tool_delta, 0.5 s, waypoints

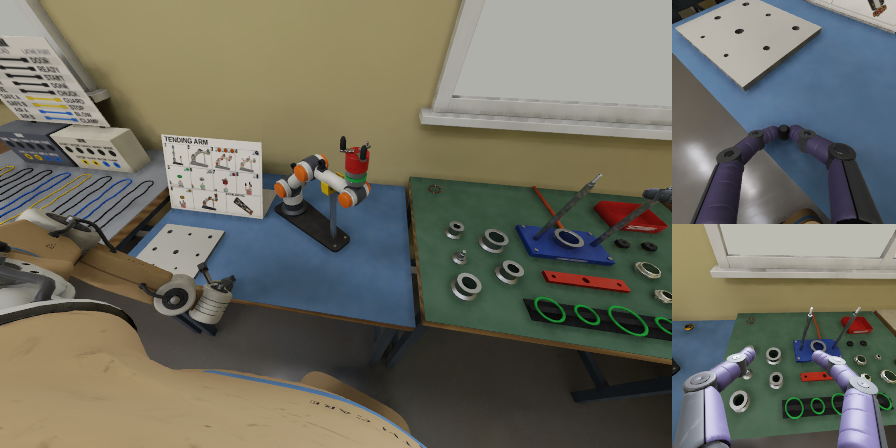R 520 215 249, 21 51 83, 97 0 -25, 66, tips 0 -42 146, 0 41 147. L -374 651 344, -41 71 57, 81 0 58, 9, tips 0 13 146, 0 -12 147. Base. Head 24 47. Camera 662, 0 73 68, 100 0 0

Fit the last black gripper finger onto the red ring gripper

R500500500501499501501t500499500i500500500 L526503478500500500491t500490496i500514494 B500499500
